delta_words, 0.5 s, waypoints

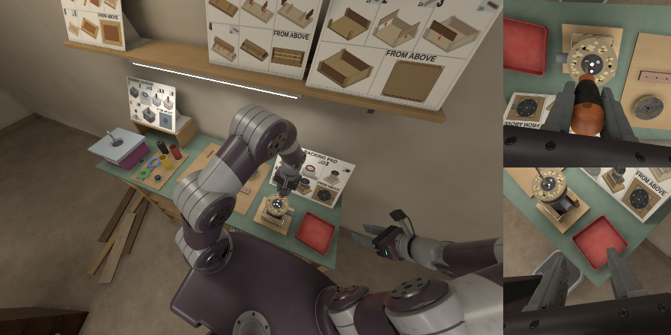R 383 601 171, -29 82 49, 87 1 50, 50. L 140 646 367, 0 100 1, -85 0 52, 33. Base. Camera 977, 0 80 61, 100 0 0

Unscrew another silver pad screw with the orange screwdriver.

R right 0 L right 0 cw 64 close 33 B500499500
